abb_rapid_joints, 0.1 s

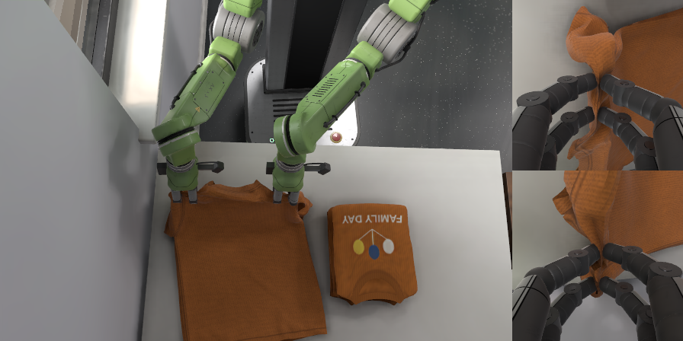R joints 26 -4 18 95 144 117 115, 471 -373 112, 24 -6 -97, 97 2 24, 0, tips 18 -4 148, 18 12 148, -18 8 148, -18 -7 148. L joints -44 12 23 66 138 107 5, 487 -139 113, 26 -5 -96, 96 -7 27, 0, tips 18 8 146, 18 -8 147, -18 -9 147, -18 6 147. Torso joints 807. Base. Camera 705 -216 1203, -25 1 -97, 5 100 0
T_ROB_R: MoveAbsJ [25.5,-4.0,18.1,95.0,143.6,116.5,115.4], vmax, fine, tool0;
T_ROB_R: g_MoveTo 0.0;
T_ROB_R: Set_thumb [17.7,-3.6,148.0];
T_ROB_R: Set_index [18.4,12.0,147.9];
T_ROB_R: Set_middle [-18.4,7.8,147.9];
T_ROB_R: Set_ring [-18.4,-7.0,147.9];
T_ROB_L: MoveAbsJ [-43.6,11.9,23.3,66.1,137.8,106.7,4.8], vmax, fine, tool0;
T_ROB_L: g_MoveTo 0.1;
T_ROB_L: Set_thumb [18.1,8.4,146.0];
T_ROB_L: Set_index [18.4,-7.6,146.8];
T_ROB_L: Set_middle [-18.4,-8.6,147.2];
T_ROB_L: Set_ring [-18.4,6.4,147.2];
Set_torso [806.8];
Set_base [0.0,0.0,0.0];

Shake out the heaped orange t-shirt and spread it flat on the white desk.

T_ROB_R: MoveAbsJ [23.2,-6.1,17.8,96.0,142.1,117.4,118.0], vmax, fine, tool0;
T_ROB_R: Set_thumb [18.1,23.6,130.6];
T_ROB_R: Set_index [18.4,-26.8,124.2];
T_ROB_R: Set_middle [-18.4,-28.7,123.4];
T_ROB_R: Set_ring [-18.4,29.6,123.3];
T_ROB_L: MoveAbsJ [-42.3,9.1,24.1,67.4,138.2,108.8,2.5], vmax, fine, tool0;
T_ROB_L: g_MoveTo 0.0;
T_ROB_L: Set_thumb [18.5,-14.3,132.9];
T_ROB_L: Set_index [18.4,26.6,124.9];
T_ROB_L: Set_middle [-18.4,26.7,124.0];
T_ROB_L: Set_ring [-18.4,-29.0,123.6];
Set_base [-0.1,0.0,0.0];
